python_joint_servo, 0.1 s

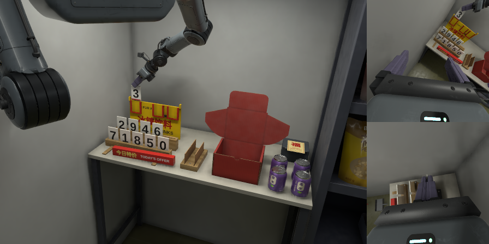R joints 24 45 -27 55 -43 1 -149, 595 -444 278, 59 34 -73, 50 -87 0, 4. L joints -42 -5 6 141 -54 -45 -162, 293 98 418, 58 -50 -64, -56 -82 13, 94. Torso joints 786. Base. Camera -708 348 711, 69 -61 -39, -65 -76 4
right.servo_j([0.426, 0.787, -0.473, 0.963, -0.747, 0.018, -2.605])
right.gripper.move(0.004)
left.servo_j([-0.736, -0.083, 0.101, 2.452, -0.941, -0.779, -2.822])
left.gripper.move(0.094)
torso.move(0.786)
base.move(0.000, 0.000, 0.000)

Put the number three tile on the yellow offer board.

right.servo_j([0.437, 0.776, -0.482, 0.942, -0.742, 0.022, -2.615])
right.gripper.move(0.000)
